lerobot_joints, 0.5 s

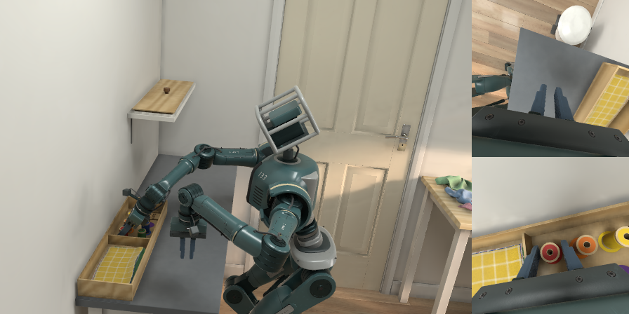R joints 96 -12 -110 52 -107 66 77, 625 94 818, 57 -5 -82, -8 -100 0, 42. L joints 103 78 -85 115 -80 105 -51, 369 366 914, 0 1 -100, 100 1 0, 17. Torso joints 246. Base. Camera 314 1636 1752, -5 -93 -36, -100 2 9
{"right_j1.pos": 96.4, "right_j2.pos": -12.2, "right_j3.pos": -110.0, "right_j4.pos": 52.4, "right_j5.pos": -106.9, "right_j6.pos": 66.0, "right_j7.pos": 77.3, "right_grip.pos": 38, "left_j1.pos": 102.8, "left_j2.pos": 78.4, "left_j3.pos": -84.7, "left_j4.pos": 115.3, "left_j5.pos": -80.2, "left_j6.pos": 105.0, "left_j7.pos": -51.3, "left_grip.pos": 15, "t1.pos": 245.7, "forward.pos": 0.0, "left.pos": 0.0, "turn_left.pos": 0.0}

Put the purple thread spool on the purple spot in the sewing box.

{"right_j1.pos": 101.4, "right_j2.pos": -8.9, "right_j3.pos": -107.2, "right_j4.pos": 57.0, "right_j5.pos": -104.5, "right_j6.pos": 69.7, "right_j7.pos": 76.8, "right_grip.pos": 38, "left_j1.pos": 102.8, "left_j2.pos": 78.3, "left_j3.pos": -84.7, "left_j4.pos": 115.3, "left_j5.pos": -80.2, "left_j6.pos": 105.0, "left_j7.pos": -51.3, "left_grip.pos": 15, "t1.pos": 245.7, "forward.pos": 0.0, "left.pos": 0.0, "turn_left.pos": 0.0}
